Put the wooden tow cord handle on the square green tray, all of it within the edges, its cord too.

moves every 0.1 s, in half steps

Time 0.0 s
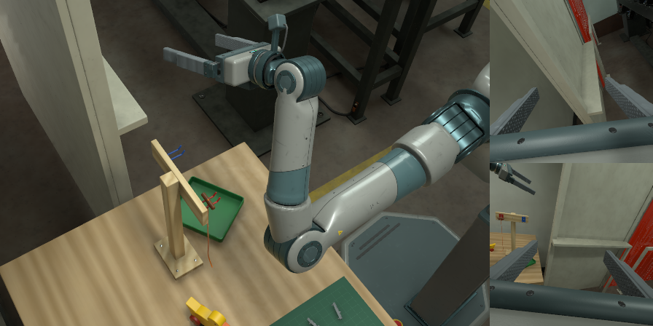C554 R610705558403517480479490597128e702754623 L485695459428533561569531566128e540748379

R504498500 L504498500
L501500496500496500500
L499506490502492498493
L494516483503482494500
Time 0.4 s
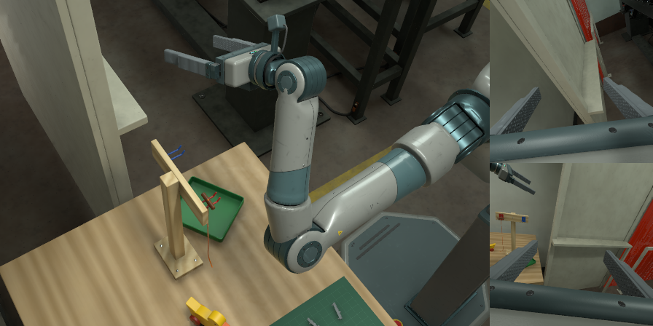C554 R610705558404518480478490597128e702754623 L484696459427533559568530567121e540748379

L489524475507472489496
L484528472506464487500
L484530470508460485496
L486528469508458485500
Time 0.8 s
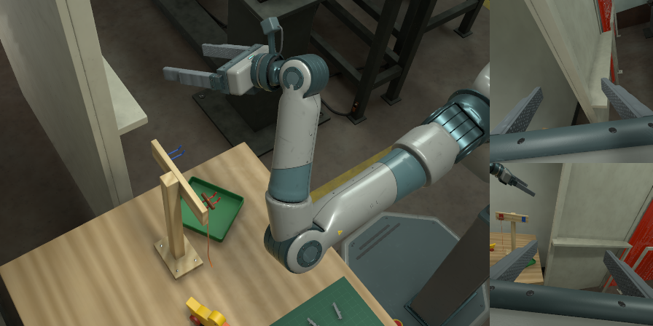C554 R610705558404518480478490597128e702754623 L481701454418537544554521582113e540748379

L490528469508456485497
L492526471508456485500
L494524470508458485497
L495524472508458485500
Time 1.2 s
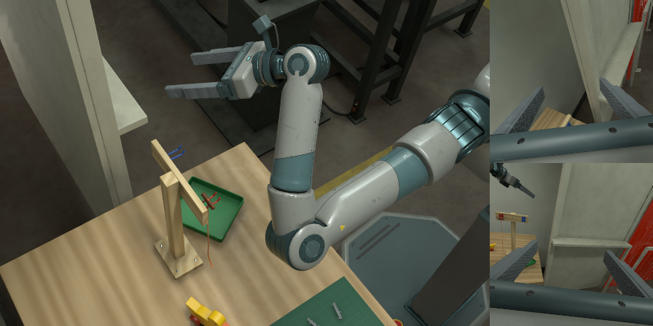C554 R610705558404518480479490597128e702754623 L479706449413543525533513594107e540743378

L496524470508458483496
L499524472506456483500
L500524472506456483497
L502524471508458485500
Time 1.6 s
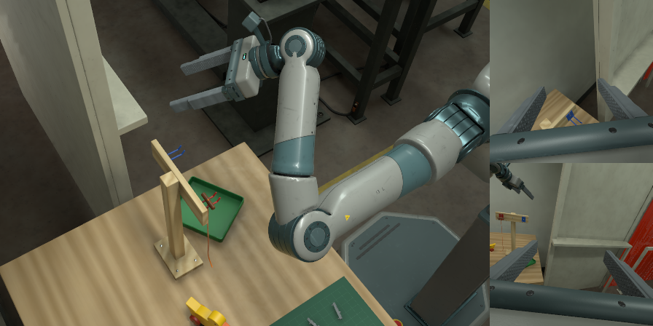C554 R610705558404518480479490597128e702754623 L478711444414551504509507599100e541733377

L504524471508458485497
L506526471508458485500
L508524471508458485496
L513526472508458483500
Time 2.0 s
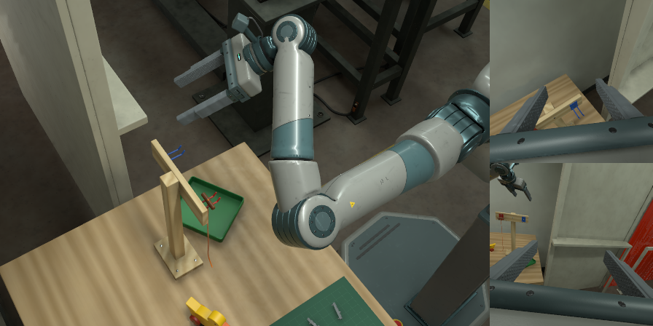C554 R610705558404518480479490597128e702754623 L478715440419558488487502599093e541723377

L515526472508458483496e515422504
L517528472508458483500e519418504
L518528468508456485495e523416503
L524530467508456485500e523422505
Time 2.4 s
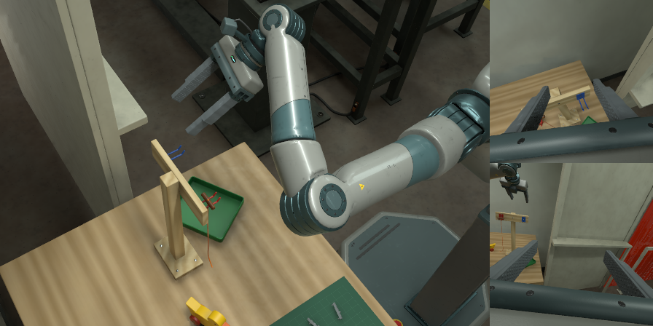C554 R610705558404518480479490597128e702754623 L480721435430566472463500593084e544711378

L528532464508458485487e523430505
L537540461506466487500e525452493
L548550452505478491500e531486470
L558558446503488494496e534510453
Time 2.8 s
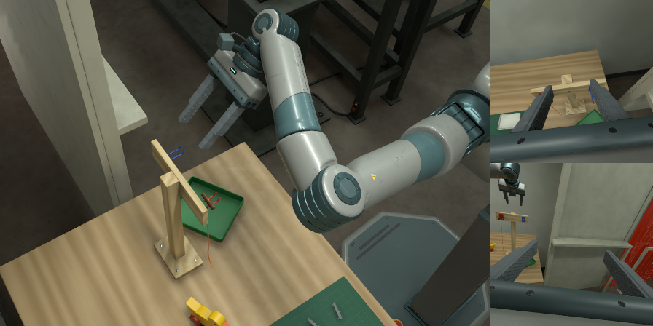C554 R610705558404518480478490597128e702754623 L487729428443572461443500582067e548703376

L560558444e544512446
L560556448e556492447
L558558448e574466446
L554564447e586448449
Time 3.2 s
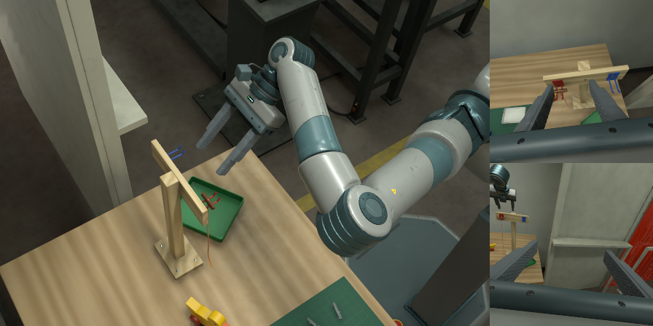C554 R610705558404518480478490597128e702754623 L496739419444573461442500582067e558702366

L544566448e586440459
L525554457e564450476
L510538470e537472487
L502520486e514490496
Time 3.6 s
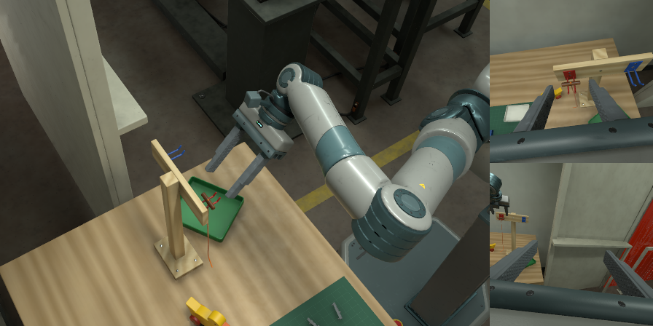C554 R610705558404517480478490597128e702754623 L500748412444573460442500582067e570694361

hold
L502500498
hold
hold
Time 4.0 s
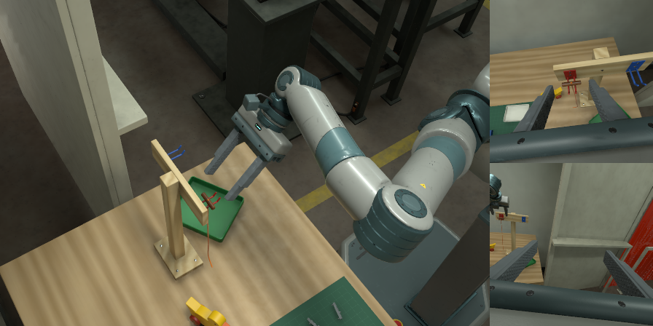C554 R610705558404518480478490597128e702754623 L500749412444573461442500582067e571694360

hold
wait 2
L506496501
L506494501
hold
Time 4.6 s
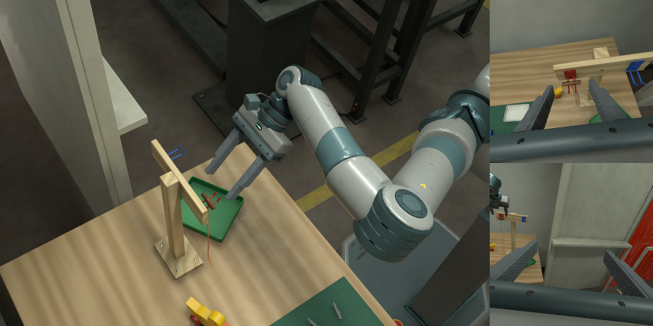C554 R610705558404518480478490597128e702754623 L500749412444573461442500582067e571693360

hold
hold
L497506494
L491516491500498502497
L482528484
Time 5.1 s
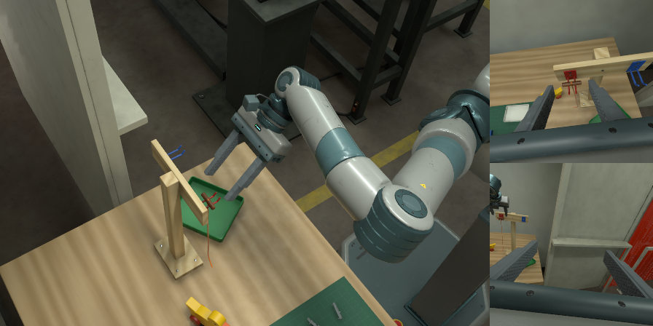C554 R610705558404518480478490597128e702754623 L499750411444573461442500582064e571694360

L478536483500500502497
L477536481498500500500
L482532484
L486522488
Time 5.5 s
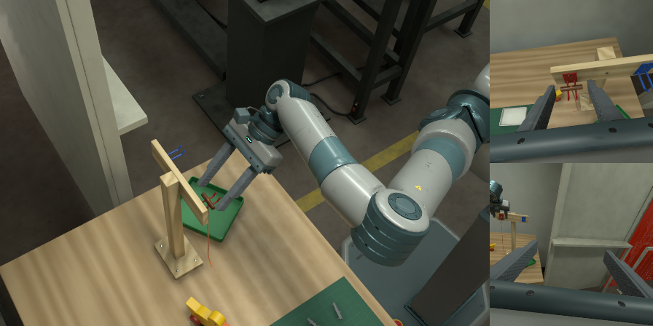C554 R610705558404518480478490597128e702754623 L495756409444573460442500581061e570696360

L491516491
hold
L500502496
hold
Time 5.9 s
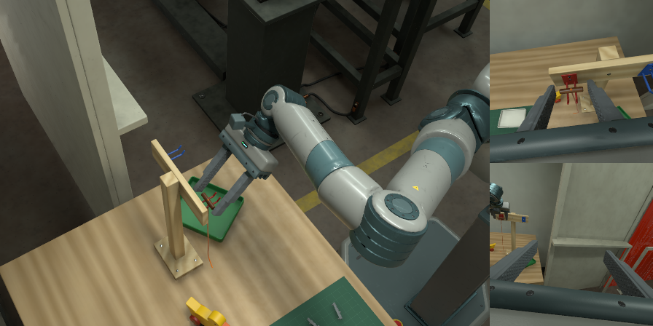C554 R610705558404518480478490597128e702754623 L493759407444573460442500581061e570697360

L502498500500500502497
hold
L504498500
hold
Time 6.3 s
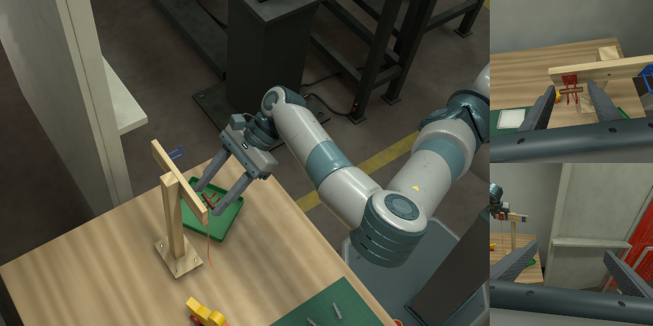C554 R610705558404518480478490597128e702754623 L493759407444572460442500581058e570697360

L504498498500500500497
hold
L502496500500500500497
hold
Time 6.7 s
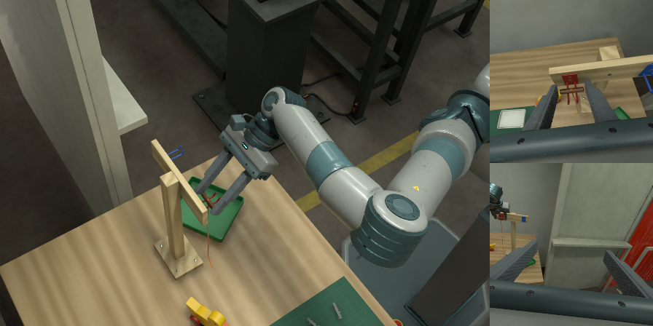C554 R610705558404518480478490597128e702754623 L493759407444573460442500581052e570697360

L502496500500500500497
L504498500
L504498500500500500497
hold
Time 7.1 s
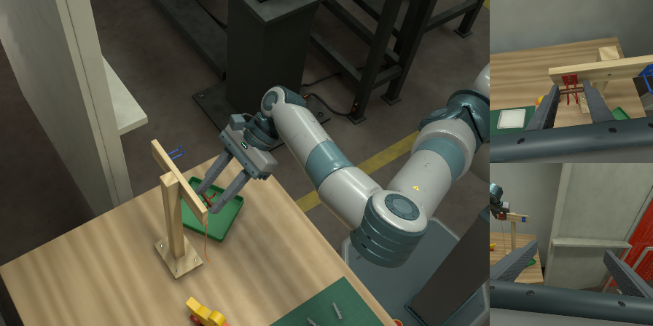C554 R610705558404518480478490597128e702754623 L493759407444573460442500581046e570697360

L504498500500500500497
hold
hold
hold
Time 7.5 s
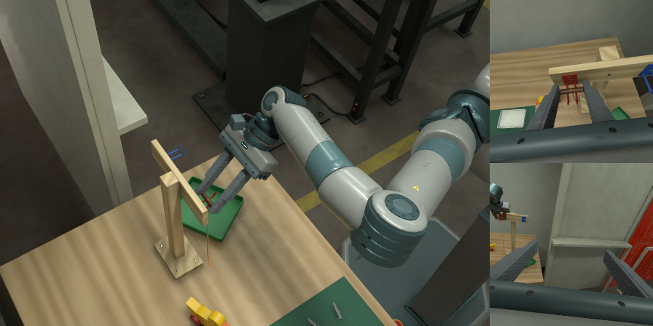C554 R610705558404518480478490597128e702754623 L493759407444573460442500581045e570697360

hold
hold
hold
L504498498
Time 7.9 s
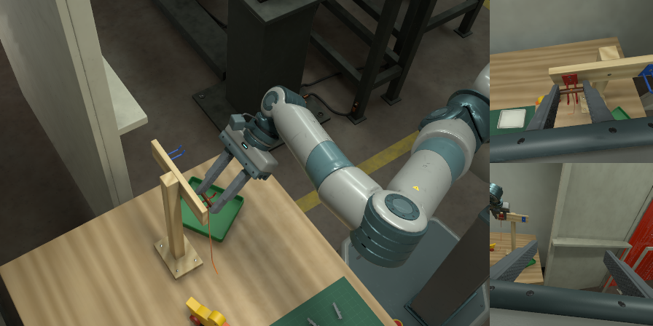C554 R610705558404518480478490597128e702754623 L493759407444573460442500581045e570697360

hold
hold
hold
hold
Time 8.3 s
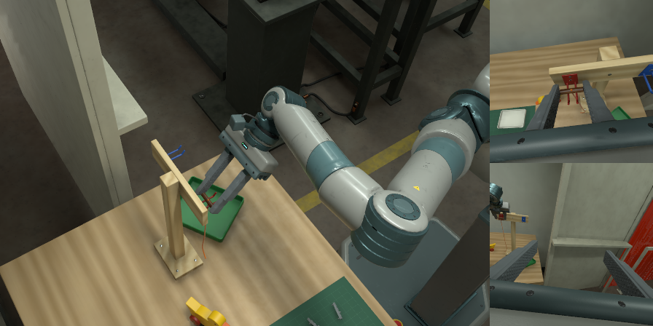C554 R610705558404518480478490597128e702754623 L493759407444573460442500581045e570696360

L502496500500500500495
L504490500
L504480501
L511468505
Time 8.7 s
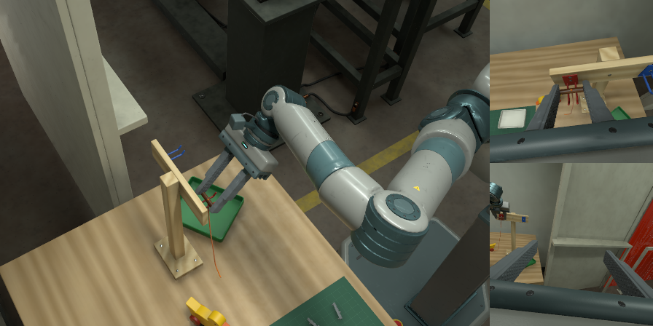C554 R610705558404518480478490597128e702754623 L493758407444573460442500581044e571696360

L517462508
L526468515
L533478524
L541490539500506500500
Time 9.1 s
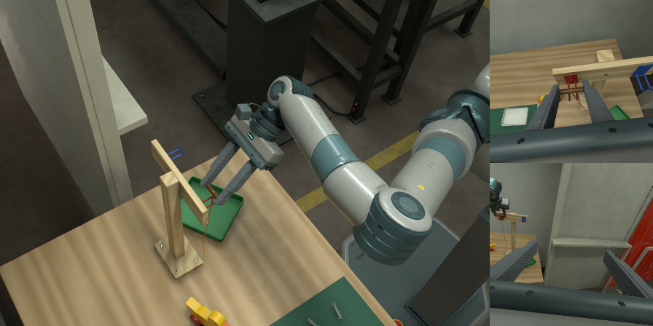C554 R610705558404517480478490597128e702754623 L497753409444573460442500581044e571695360

L543496553500512500500
L542498565500520502500
L536498578500528502500
L527502589498534502500
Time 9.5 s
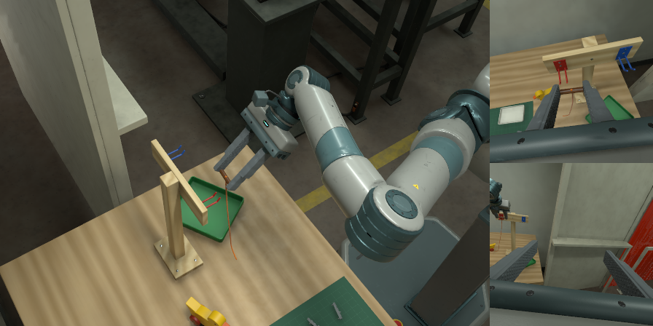C554 R610705558404518480479490597128e702754623 L503752420440572466450500587044e568696362

L518506595498536502500
L506512594498538502500
L495516591500538504500
L486518580500538504500
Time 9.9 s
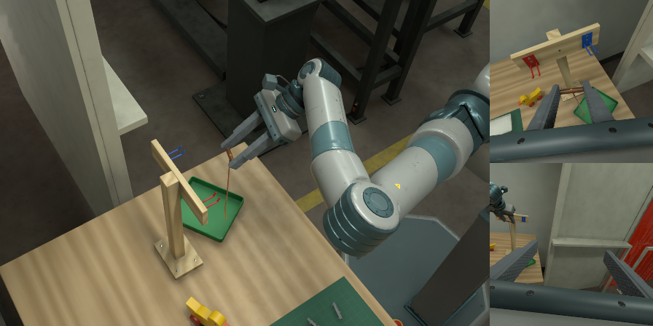C554 R610705558404518480479490597128e702754623 L504754436433571479470501595044e559701366

L480520569500538504500
L479518555500534504500e488518501
L479514541500530504500
L485510528500522502500
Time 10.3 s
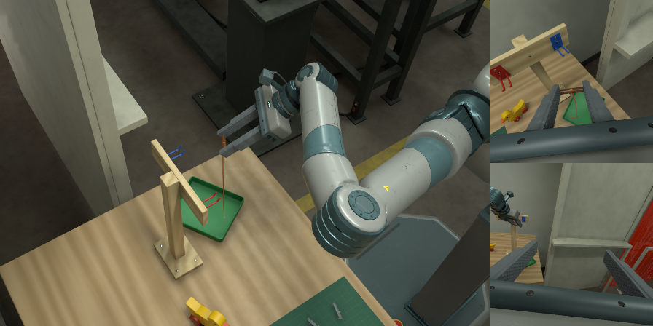C554 R610705558404518480478490597128e702754623 L500758446428569492490501600044e557704367

L492506517
L497500508500506500500
hold
hold
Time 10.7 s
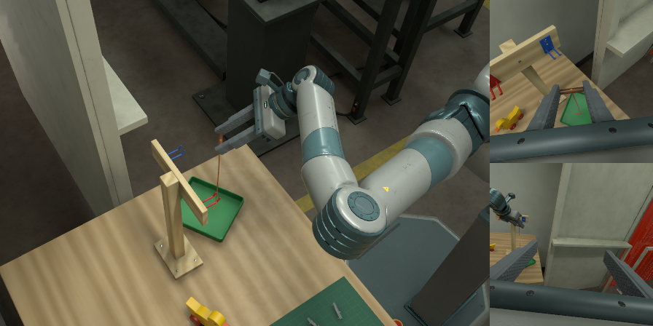C554 R610705558404518480478490597128e702754623 L498759448428569497496501600044e557705367

hold
hold
L504498500
hold
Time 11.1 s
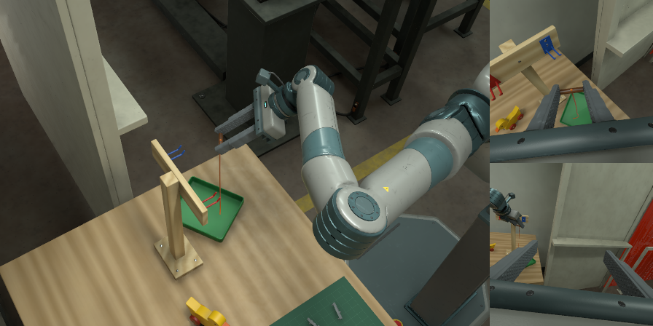C554 R610705558404518480478490597128e702754623 L498759449428569497496501600044e557705367

hold
hold
hold
hold
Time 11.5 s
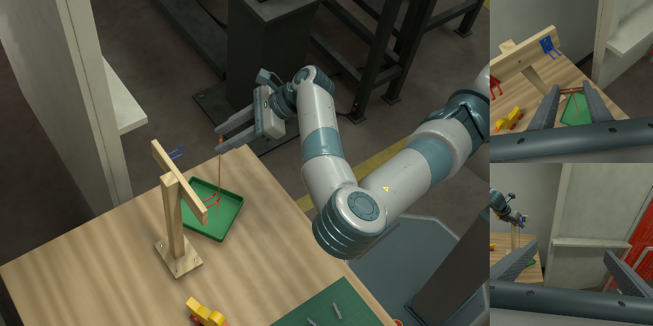C554 R610705558404518480478490597128e702754623 L498759449428569497496501600044e557705367

hold
hold
hold
hold
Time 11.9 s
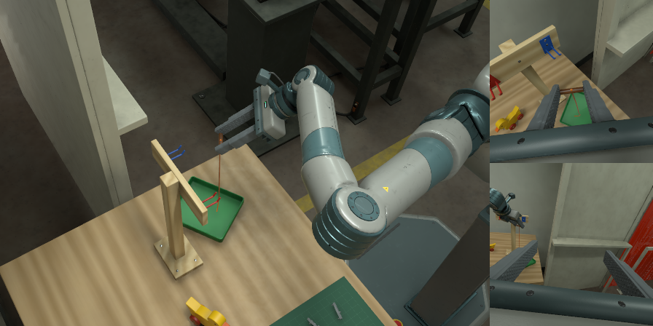C554 R610705558404518480478490597128e702754623 L498759449428569497496501600044e557705367

hold
hold
hold
hold
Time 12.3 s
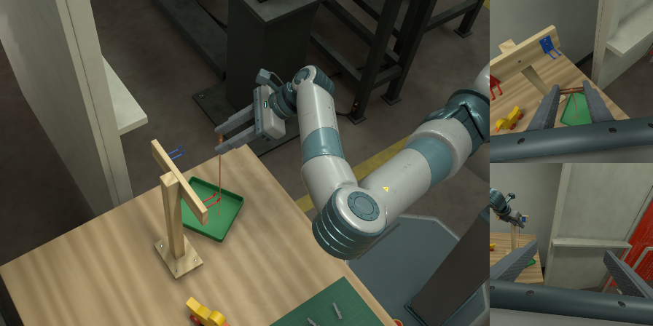C554 R610705558404518480478490597128e702754623 L498759449428569497496501600044e557705367

hold
hold
hold
hold
